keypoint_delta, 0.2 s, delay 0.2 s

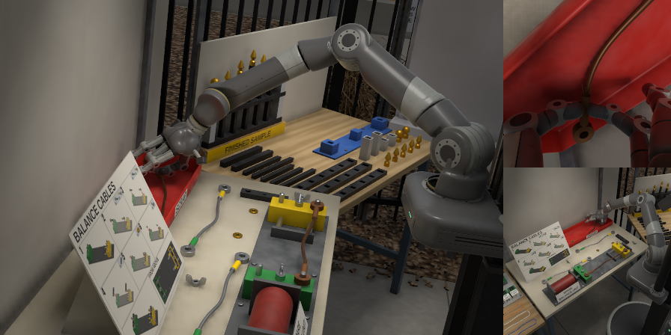R -158 876 2037, -53 85 4, -65 -37 -67, 5, tips 0 -18 158, 30 95 176, 0 11 160, -30 94 176. Camera 1751, 5 38 93, 99 -13 0

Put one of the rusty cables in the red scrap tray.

R501502500496498495502501502t500512494i500500500m500480487r500500500
